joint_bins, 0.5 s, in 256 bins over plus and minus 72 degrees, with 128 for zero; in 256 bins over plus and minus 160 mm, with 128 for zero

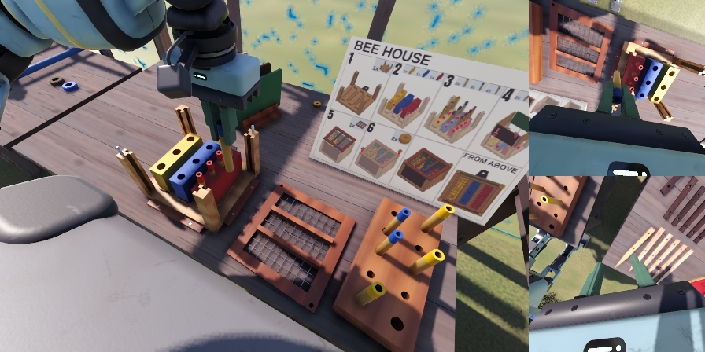R joints 152 65 -97 105 -70 108 -2, 440 -368 302, 0 0 -100, 70 -72 0, 48. L joints 130 53 -79 122 107 -103 74, 405 228 232, -1 -1 -100, -5 100 -1, 14. Torso joints 384. Base. Head 29 52. Camera 189 36 480, 55 30 -78, 48 -88 0

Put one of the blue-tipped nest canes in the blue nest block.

128 128 128 128 128 128 128 112 122 152 129 119 119 125 115 19 128 128 128 128 128 128
